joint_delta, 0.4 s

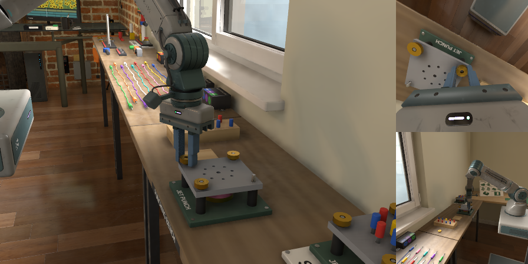R joints -26 57 -57 113 65 51 78, 510 -136 79, 1 0 -100, -56 83 -1, 25. Torso joints 529. Base. Camera 327 -883 428, 25 90 -35, 96 -26 2

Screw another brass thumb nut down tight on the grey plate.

R467548440503555561978475 T499 B500500500
